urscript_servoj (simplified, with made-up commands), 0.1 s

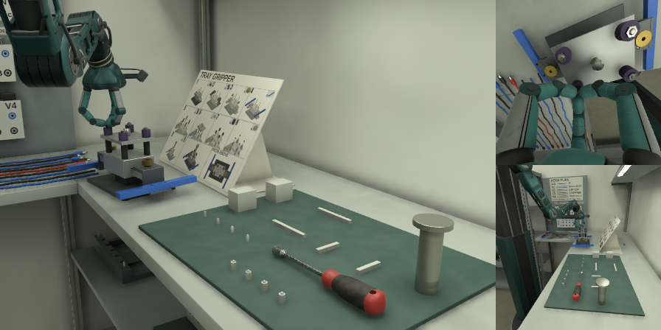R joints -76 25 85 -8 -71 -168, 218 483 150, 0 0 -100, -45 -89 0, 7, tips 0 -12 137, 10 6 137, -10 6 137. Torso joints 844. Base. Camera 197 -730 361, 29 92 -26, 95 -30 0
servoj([-1.3210, 0.4320, 1.4910, -0.1430, -1.2389, -2.9283])
rq_move(243)
set_thumb([0.000, -0.012, 0.137])
set_index([0.010, 0.006, 0.137])
set_middle([-0.010, 0.006, 0.137])
set_torso([0.844])
set_base([0.000, 0.000, 0.0000])

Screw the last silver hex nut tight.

servoj([-1.3208, 0.4320, 1.4900, -0.1433, -1.2399, -2.9278])
rq_move(253)
set_thumb([0.000, -0.012, 0.136])
set_index([0.005, 0.003, 0.136])
set_middle([-0.009, 0.006, 0.136])
set_base([0.000, 0.000, 0.0001])
